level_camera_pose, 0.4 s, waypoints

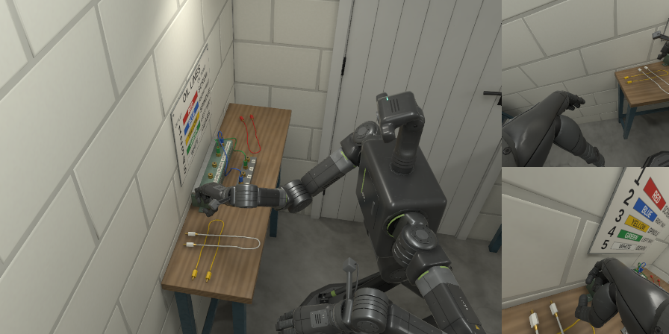R -165 1183 1056, -43 90 3, -55 -29 79, 12, tips 17 28 107, 17 66 108, 6 44 74, -10 40 66, -22 39 59. L 131 1040 565, -3 94 34, 100 0 8, 96, tips 15 12 123, 21 -106 124, 4 -106 125, -13 -107 122, -28 -104 102. Base. Camera 1296, 0 69 73, 100 0 0
R459796514457590503445471579012t500500500i500500500m500500500r500500500l500500500 L533760391497594534600500508096t500500500i500500500m500500500r500500500l500500500 B500500500

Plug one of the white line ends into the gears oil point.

R455808498462592487471501596012t499499500
